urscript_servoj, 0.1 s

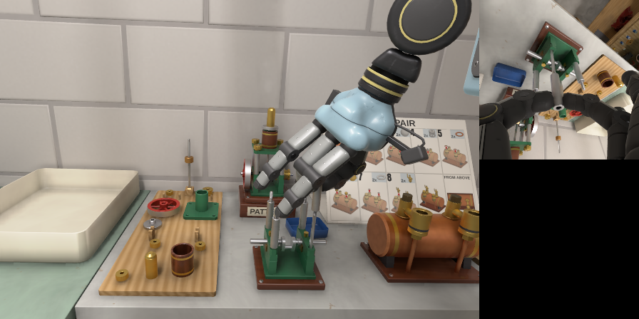R joints -46 41 -11 141 -43 -29 -60, 413 326 191, 13 38 -92, -79 59 13, 8, tips 0 -19 157, 30 95 176, 0 13 160, -30 95 176. Torso joints 772. Base. Camera -63 310 376, 91 29 -29, 32 -95 4
servoj([-0.7977, 0.7104, -0.1976, 2.4656, -0.7587, -0.5094, -1.0495])
rq_move(241)
set_thumb([0.000, -0.019, 0.157])
set_index([0.030, 0.095, 0.176])
set_middle([0.000, 0.013, 0.160])
set_ring([-0.030, 0.095, 0.176])
set_torso([0.772])
set_base([0.000, 0.000, 0.0000])

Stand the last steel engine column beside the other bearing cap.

servoj([-0.8127, 0.7257, -0.2097, 2.4671, -0.7335, -0.5295, -1.0691])
rq_move(255)
set_thumb([0.000, -0.015, 0.155])
set_middle([0.000, 0.007, 0.156])
set_base([0.000, 0.000, 0.0002])
